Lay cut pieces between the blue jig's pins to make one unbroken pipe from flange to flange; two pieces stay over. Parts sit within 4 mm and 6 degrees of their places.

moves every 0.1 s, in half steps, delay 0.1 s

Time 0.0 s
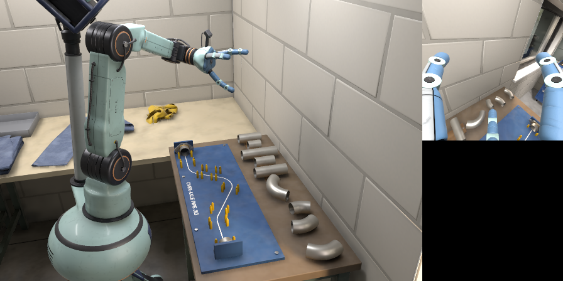C527 R519596568586511451451538422142t500418647i571541647m429541647e429562523

hold
B500502500
B502507500
B504513500
B505519500
B506525500
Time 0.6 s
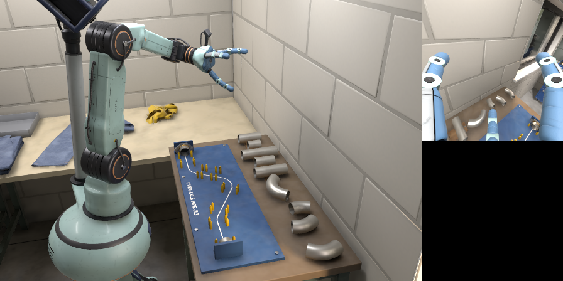C527 R518596573586511451451538422142t500418647i571541647m429541647e428562528

B507529500
B508532501
B508534501
B509535500
B508533500
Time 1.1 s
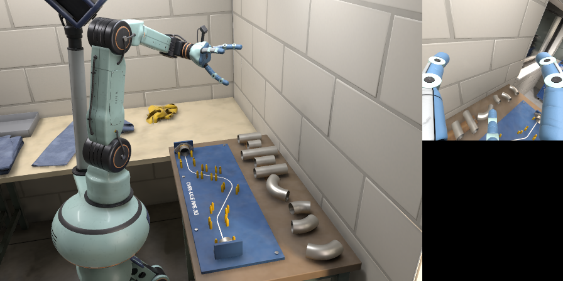C527 R514596591587511451451538421142t500418647i571541647m429541647e424562546

B508530500
B507527500
B505522500
B504517501
B503510501
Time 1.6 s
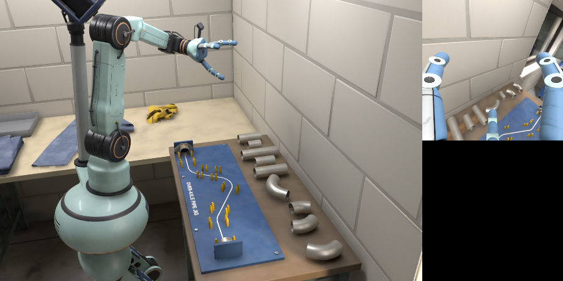C527 R510596605587511451451538421142t500418647i571541647m429541647e421562560

hold
hold
hold
hold
hold
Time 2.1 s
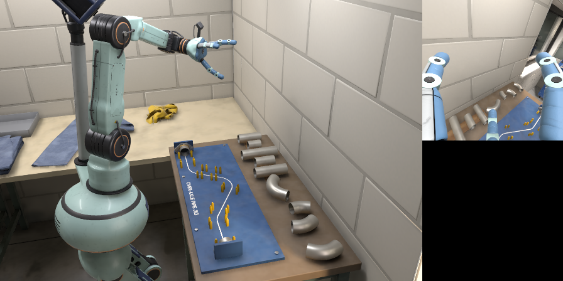C527 R510596605587511451451538421142t500418647i571541647m429541647e421562560

hold
hold
R504514500506502501500t500505500i495497500m505497500
R510530504513504506500t500512500i490494500m510494500
R516548508523506509500i490494500m510494500
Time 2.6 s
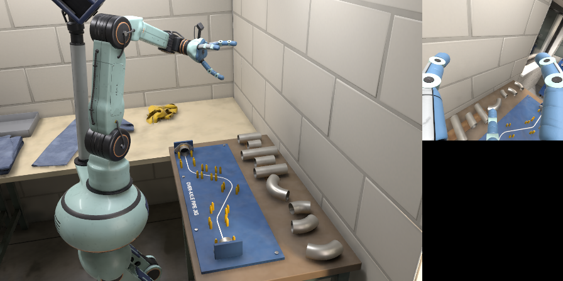C527 R511599606586515451449540424137t500423647i566538647m434538647e421562562

R520562510530508512500t500510499i491495499m509495499
R520580513539512513500t500507500i491495500m509495500
R519590514545516514500t500506500i490495500m510495500
R517596518550520514500t500505500i490494500m510494500
R516592519550524514500t500506500i490494500m510494500
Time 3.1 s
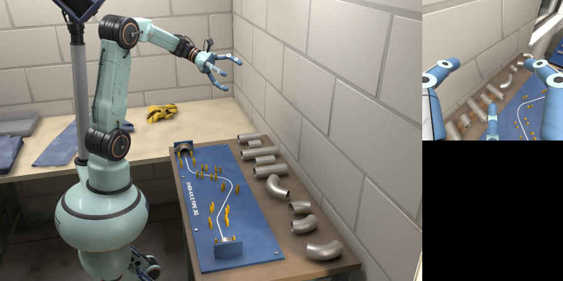C527 R517622609576543451435558451106t500436647i551530647m449530647e427565569

R513586520550528514500t500507500i490494500m510494500
R510582522549530512500t500508500i490494500m510494500
R509580524549532509500t500508500i490494500m510494500
R509576524549532509500t500509500i490494500m510494500
R510568525546534510500t500509500i496497500m505497500
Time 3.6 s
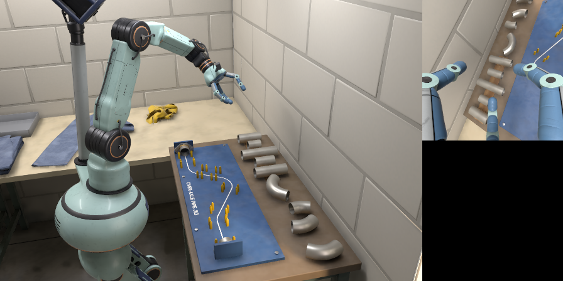C527 R519646616557571458422563500076t500448647i537521647m463521647e435569576

R509564527544536509500t500509500i496498500m504498500
R508562529542538507500t500512500
R510558530541540506500t500505499i490495498m510495498
R513556529542540505500t500504500i499499500m501499500
R514554530542540505500t500506499i492496498m508496498
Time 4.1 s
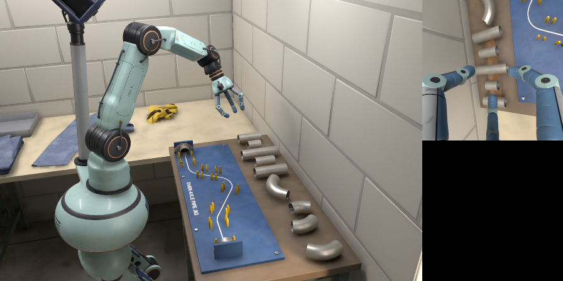C527 R521663624539588473429548551056t500459646i529517646m471517646e443574581

R515550528539542505500t500503501i503502501m496502501
R520548529536544506500t500501500
R523546528536544506500
R524544529537544504500m498501500
R525542527536546503500
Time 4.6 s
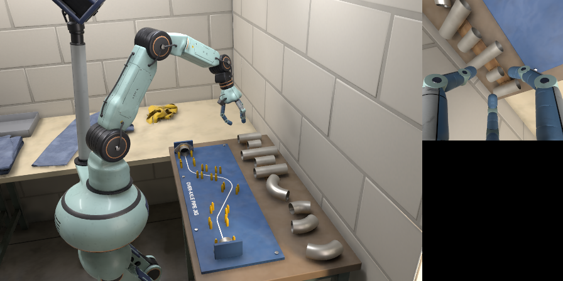C527 R527677633527596492457519588059t500462646i532519647m467519647e451579584

R529542525535546505500
R533542523535546505500
R535540519532548506500
R538538519530548505500
R539540517530548505500
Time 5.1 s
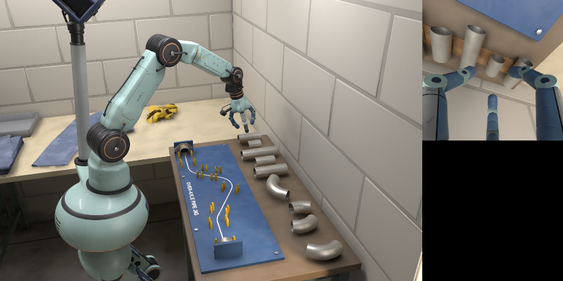C527 R536689639523597510501489599060t500462646i532519647m467519647e460586586

R537536513528542503500
R534530507524534503500
R523520505518526502500
R517512503511518502500
R509508501504508500500
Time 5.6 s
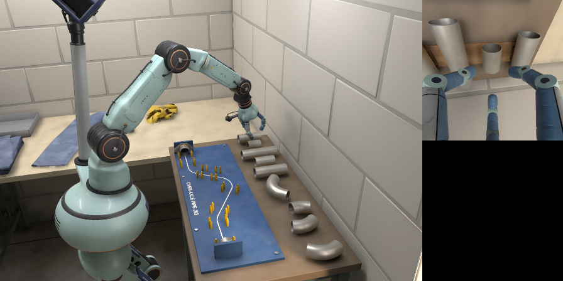C527 R543696642525594521531471591060t500462646i532519647m467519647e465591586

hold
hold
hold
R502518504
R509538508500498500500
R514550511
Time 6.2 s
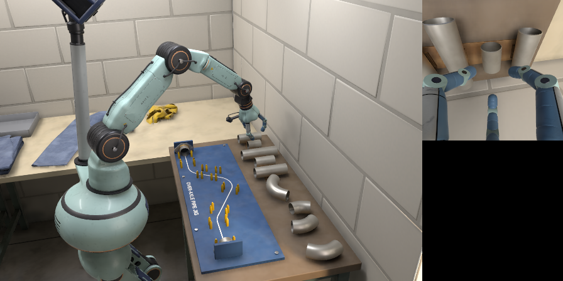C527 R544699642525594522531471591060t500462646i532519647m467519647e467594587

R514552511
R513546510
R509534508
R506522506
R502514504
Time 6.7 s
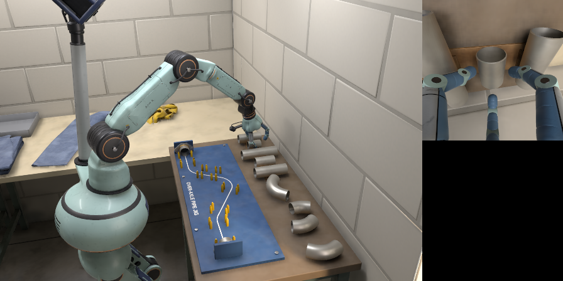C527 R547711645525594522531471591060t500462646i532519647m467519647e472602590

R502506501
R500502500
hold
hold
Rt500505500i495497500m504497500
hold
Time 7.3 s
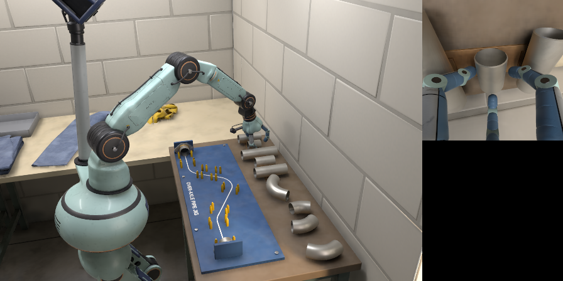C527 R548712645525594522530471591058t500462646i532519647m468519647e472603591

Rm504498500
Rt500499500i496497500m504498500
Rt500501500i498498499m501500500
Rt500505499i494496498m505497499
Rt500510498i490494496m509495497
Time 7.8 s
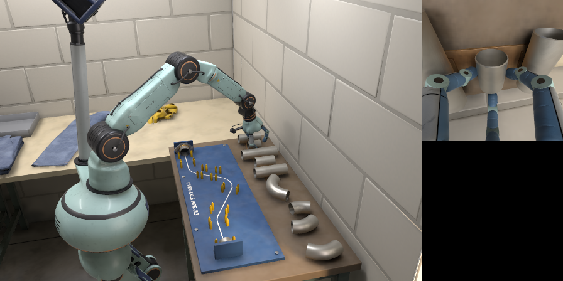C527 R548712645525594522530471591050t500465647i527516647m473516646e472603591

Rt500512496i488492495m512493495
R500498500t500511497
R500484500t500512497i490488496m506497498
R498468499m503498500
R494450494501502498500i490486496m500500501
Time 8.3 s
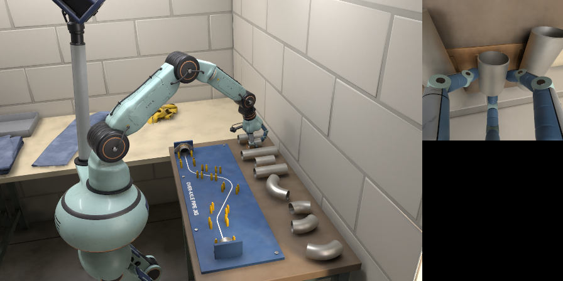C527 R548709645525594522530471591036t500469646i523517646m483510643e471601590

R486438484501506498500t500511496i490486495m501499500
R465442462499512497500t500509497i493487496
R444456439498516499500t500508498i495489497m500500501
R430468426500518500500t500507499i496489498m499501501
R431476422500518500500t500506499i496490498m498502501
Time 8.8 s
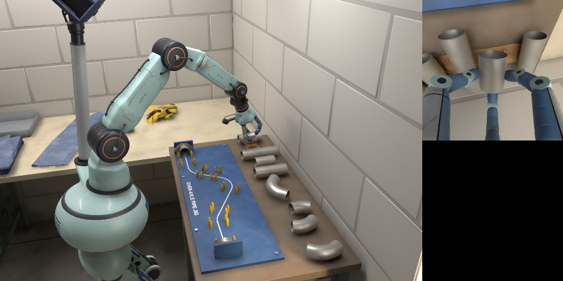C527 R539696635529594520539470587036t500469646i524516646m483509644e463588584

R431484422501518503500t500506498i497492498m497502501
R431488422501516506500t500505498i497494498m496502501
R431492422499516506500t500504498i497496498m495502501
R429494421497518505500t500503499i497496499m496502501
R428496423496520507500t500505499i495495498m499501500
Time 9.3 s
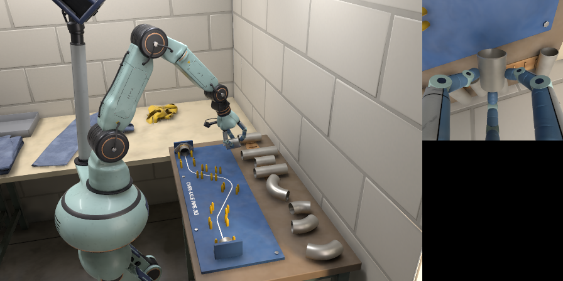C527 R518692612530594515554471579042t500468647i526515647m478512645e445571570

R428500423493520507500t500508498i491492497m504498499
R430506424487518506500t500510497i489492495m507496497
R431512425483520504500t500499501i503503501m496502502
R444516439485518502500
R471512468489510503500m493504503
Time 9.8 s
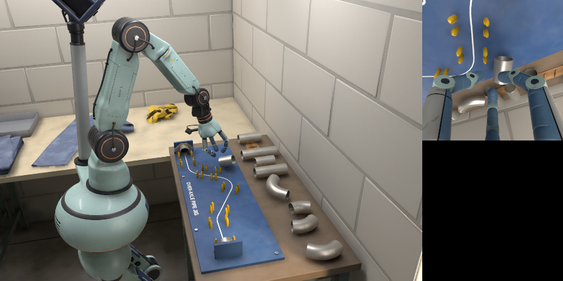C527 R500694591528596500568480570035t500473646i522512646m478513646e434565563

R492506490
hold
hold
R500500500
hold
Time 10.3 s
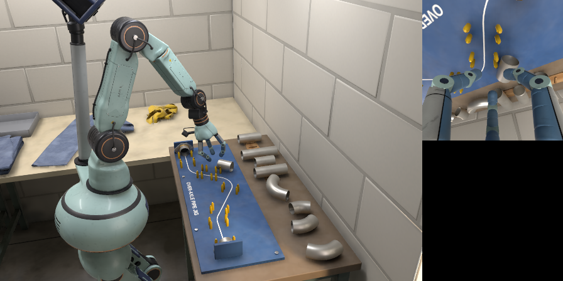C527 R499694590527596497570482570041t500471647i525514647m475514647e434565563

hold
R500500500
Rt500498500i502501500m498501500
R502494501500496500500t500491500i508505500m492505500
R502488504499490502500t500491500
R504488509498480503500
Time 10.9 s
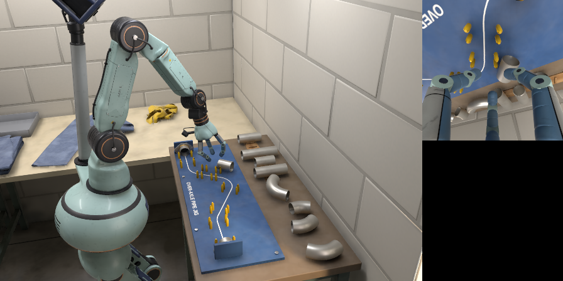C527 R499694590527596498569482570046t500469647i527515647m473515647e434565563

R507490516498470503500
R511494523499460502500
R515500528500452500500
R516508531494450499500
R518510532486450500500
